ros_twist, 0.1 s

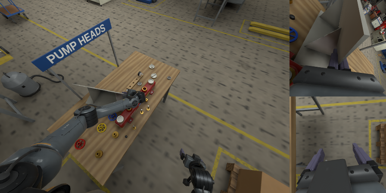R 348 -219 1009, 48 0 -88, 0 -100 0, 94. L 575 392 985, 12 85 -51, 85 18 50, 7. Base. Head 25 60. Camera 221 28 1745, 46 21 -86, 42 -91 0

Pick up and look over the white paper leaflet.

right_twist: {linear: {x: 0.000, y: 0.000, z: 0.000}, angular: {x: 0.00, y: 0.00, z: 0.00}}
right_gripper: {position: 0.094}
left_twist: {linear: {x: 0.014, y: -0.051, z: 0.001}, angular: {x: 0.00, y: 0.02, z: 0.05}}
left_gripper: {position: 0.000}
cmd_vel: {linear: {x: 0.000, y: 0.000}, angular: {z: 0.00}}
head: {pan: 0.00, tilt: 0.00}
